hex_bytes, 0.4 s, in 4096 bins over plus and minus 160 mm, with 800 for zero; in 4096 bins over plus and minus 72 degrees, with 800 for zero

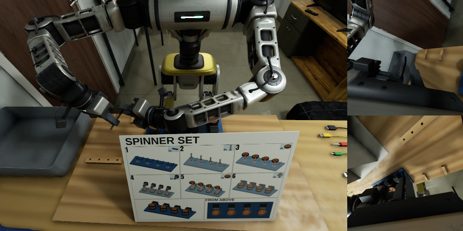R -222 425 318, 32 94 8, -86 26 44, 5. L -189 417 362, -85 26 46, 33 94 7, 24. Base. Camera 593, -3 78 62, 100 4 0

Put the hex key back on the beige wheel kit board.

800800800800800800FFF7FC7F7721800800800C73800800800
